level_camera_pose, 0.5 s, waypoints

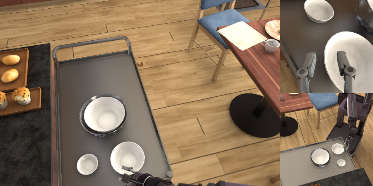R -57 825 243, -72 52 45, 31 -35 89, 32. Camera 1757, 0 80 60, 100 0 0
R486706311428552545531465589032

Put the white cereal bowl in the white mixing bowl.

R484714314443567547530464588032
